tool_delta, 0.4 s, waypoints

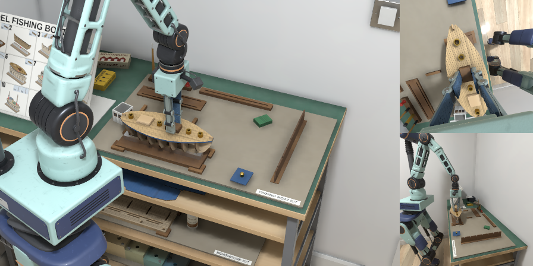R -68 1095 1367, 0 100 1, -38 1 -92, 27. Camera 2017, 0 64 77, 100 0 0

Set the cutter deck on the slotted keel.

R500500502500500500526
